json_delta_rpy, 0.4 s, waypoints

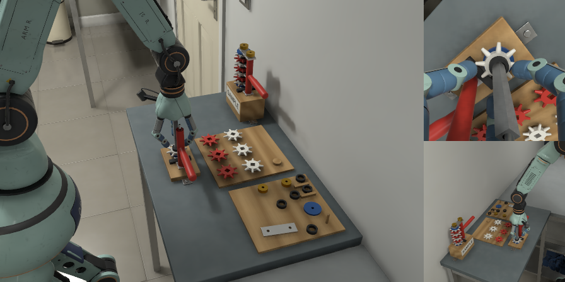R 342 63 74, 0 4 -100, 94 35 2, 41, tips 0 -28 146, 25 14 146, -24 14 146. Base. Camera 172 -846 771, 23 76 -61, 96 -29 0

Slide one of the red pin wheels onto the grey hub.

{"arm": {"position": {"x": 5.5, "y": 1.5, "z": 98.0}, "rotation": {"roll": -0.1, "pitch": 0.2, "yaw": 1.0}, "grip": 0.40, "thumb": {"thumb_x": 0.0, "thumb_y": -8.3, "thumb_z": 0.0}, "index": {"index_x": 7.1, "index_y": 3.5, "index_z": -0.1}, "middle": {"middle_x": -6.8, "middle_y": 4.2, "middle_z": 0.0}}, "base": {"forward": -0.1, "left": 0.1, "turn_left": 0.0}}
